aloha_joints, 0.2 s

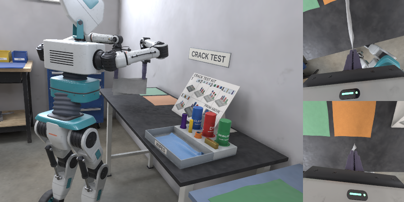R joints 109 47 -97 93 -77 97 96, 483 -252 183, -1 -1 -100, -76 -65 1, 2. L joints 109 -3 -89 89 -71 91 43, 349 -95 184, -1 0 -100, -75 -66 0, 2. Torso joints 359. Base. Camera -1029 -948 489, 89 36 -28, 40 -91 8
[1.903, -0.054, -1.553, 1.545, -1.231, 1.582, 0.754, 0.02, 1.900, 0.814, -1.689, 1.629, -1.341, 1.691, 1.672, 0.02, 0.359, 0.000, 0.000, 0.000]

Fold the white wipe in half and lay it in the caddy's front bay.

[1.903, -0.054, -1.553, 1.544, -1.232, 1.582, 0.751, 0.01, 1.899, 0.813, -1.690, 1.628, -1.342, 1.690, 1.671, 0.01, 0.359, -0.054, 0.000, 0.000]
